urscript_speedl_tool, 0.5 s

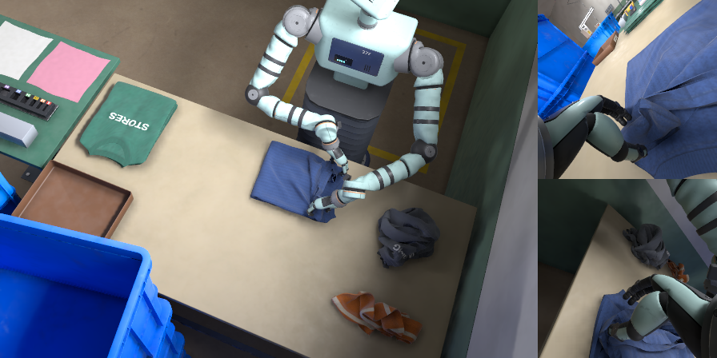R 354 1828 1038, 0 100 0, 62 0 -79, 44, tips 12 11 104, 18 68 105, 3 67 105. L 275 1828 848, 0 100 0, 99 0 14, 45, tips 13 -10 105, 18 -68 106, 4 -68 105. Base. Camera 2671, 4 88 47, 100 -5 0

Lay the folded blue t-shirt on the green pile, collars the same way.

speedl(in_tool([0.005, 0.007, -0.041, -0.01, -0.01, 0.08]), a=5) # right
rq_move(114) # right
set_thumb([0.000, 0.000, 0.000]) # right
set_index([0.000, 0.000, 0.000]) # right
set_middle([0.000, 0.000, 0.000]) # right
speedl(in_tool([-0.004, 0.008, -0.040, 0.00, 0.00, 0.00]), a=5) # left
rq_move(116) # left
set_thumb([0.000, -0.003, 0.001]) # left
set_index([0.000, 0.000, 0.000]) # left
set_middle([0.000, 0.000, 0.000]) # left
set_base([0.000, 0.000, 0.000])
